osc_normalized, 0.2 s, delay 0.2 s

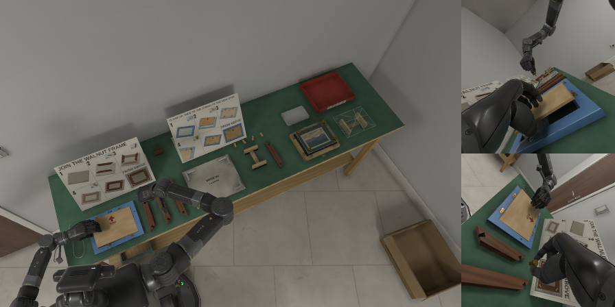R 430 -235 133, 30 -5 -95, 18 98 0, 4, tips 15 33 124, 16 58 126, 6 45 63, -10 43 56, -22 42 51. L 404 67 44, 0 -67 -74, 0 74 -67, 33, tips 16 -19 124, 23 -70 124, 7 -63 124, -12 -67 122, -28 -67 110. Base. Camera -244 -359 1709, 41 -21 -89, -43 -90 1

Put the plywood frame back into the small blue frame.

[0.000, 0.000, 0.000, 0.000, 0.000, 0.000, 1.00, 0.000, 0.000, 0.000, 0.000, 0.000, 0.000, 0.000, 0.000, 0.000, 0.000, 0.000, 0.000, 0.000, 0.000, 0.000, -0.005, -0.005, 0.000, 0.114, 0.002, 0.002, -0.11, -0.002, 0.051, 0.000, -0.001, -0.029, 0.005, 0.001, -0.031, 0.004, 0.000, -0.034, 0.002, 0.000, -0.035, -0.003, 0.000, 0.000, 0.000]
